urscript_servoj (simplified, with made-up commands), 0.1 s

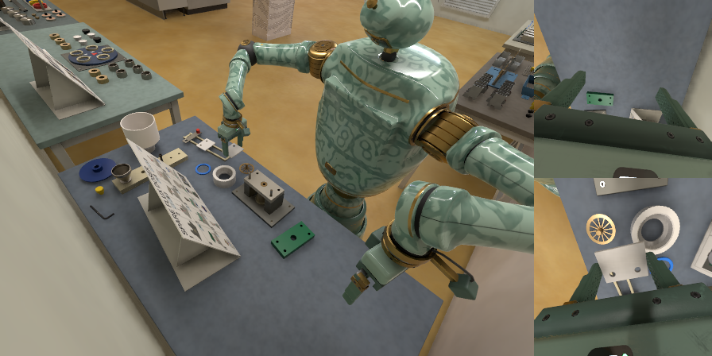R joints 78 64 -87 120 104 -97 -25, 406 -288 119, 0 0 -100, 93 36 0, 69. L joints 137 70 -118 107 -115 117 -94, 434 388 329, 0 1 -100, 100 0 0, 110. Torso joints 307. Base. Camera 730 436 792, -39 -57 -73, -86 50 7
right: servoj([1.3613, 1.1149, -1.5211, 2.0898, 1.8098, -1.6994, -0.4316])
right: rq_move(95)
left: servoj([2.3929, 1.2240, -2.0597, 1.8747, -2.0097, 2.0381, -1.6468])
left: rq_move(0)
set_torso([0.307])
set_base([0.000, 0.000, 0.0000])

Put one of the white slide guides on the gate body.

right: servoj([1.4959, 0.9742, -1.5784, 2.1498, 1.9226, -1.7917, -0.1548])
right: rq_move(118)
left: servoj([2.3937, 1.2248, -2.0593, 1.8750, -2.0095, 2.0385, -1.6472])
